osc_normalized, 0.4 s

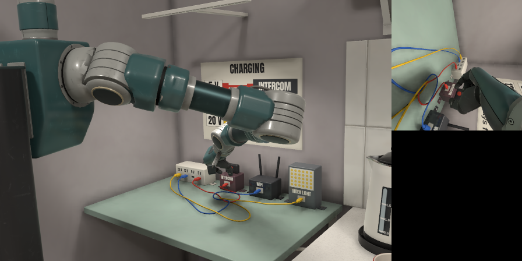R 596 -220 99, 65 -23 -72, 32 95 -1, 15, tips 15 25 124, 16 66 124, 6 44 74, -11 40 66, -21 39 59. Base. Camera -595 -589 455, 92 36 -17, 35 -93 -5

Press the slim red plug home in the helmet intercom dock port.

[0.247, 0.152, -0.178, 0.016, -0.003, 0.084, 0.66, -0.006, -0.044, 0.017, -0.011, 0.047, 0.015, 0.003, -0.001, 0.011, 0.003, -0.001, 0.007, -0.003, 0.000, 0.008, 0.000, 0.000, 0.000]
